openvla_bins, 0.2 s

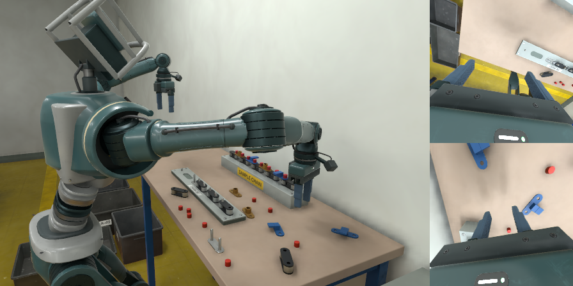R 263 172 918, 0 97 25, -67 19 -72, 46. L -224 -158 1385, 0 97 24, 56 20 -80, 110. Base. Camera 1316, 0 -97 -25

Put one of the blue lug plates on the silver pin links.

158 135 107 128 118 125 106 128 128 128 128 128 128 255 128 128 128
